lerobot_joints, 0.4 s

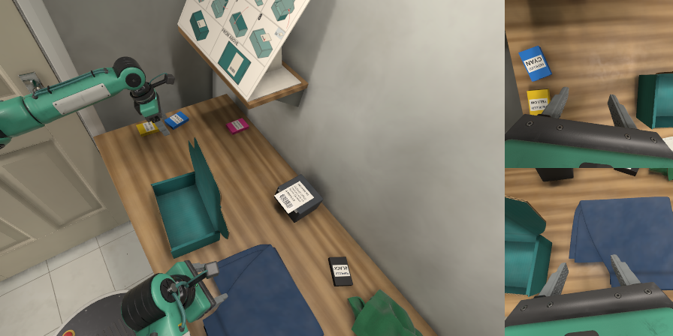R joints 23 32 -75 124 -4 -94 77, 407 -94 128, 56 -6 -83, -4 -100 4, 76. L joints 12 38 -7 94 47 -84 -15, 574 424 139, 26 -16 -95, -40 -92 5, 70. Torso joints 831. Base. Camera 330 -204 803, 46 37 -81, 75 -64 13
{"right_j1.pos": 22.9, "right_j2.pos": 31.6, "right_j3.pos": -74.7, "right_j4.pos": 123.6, "right_j5.pos": -3.6, "right_j6.pos": -93.6, "right_j7.pos": 77.5, "right_grip.pos": 69, "left_j1.pos": 11.6, "left_j2.pos": 38.4, "left_j3.pos": -6.9, "left_j4.pos": 94.0, "left_j5.pos": 47.0, "left_j6.pos": -83.9, "left_j7.pos": -14.6, "left_grip.pos": 64, "t1.pos": 830.7, "forward.pos": 0.0, "left.pos": 0.0, "turn_left.pos": 0.0}

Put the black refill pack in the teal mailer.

{"right_j1.pos": 33.1, "right_j2.pos": 45.2, "right_j3.pos": -71.5, "right_j4.pos": 118.1, "right_j5.pos": 18.2, "right_j6.pos": -70.5, "right_j7.pos": 56.5, "right_grip.pos": 69, "left_j1.pos": 11.6, "left_j2.pos": 38.4, "left_j3.pos": -6.9, "left_j4.pos": 93.9, "left_j5.pos": 46.9, "left_j6.pos": -83.8, "left_j7.pos": -14.7, "left_grip.pos": 64, "t1.pos": 831.4, "forward.pos": 0.0, "left.pos": -0.1, "turn_left.pos": 0.0}
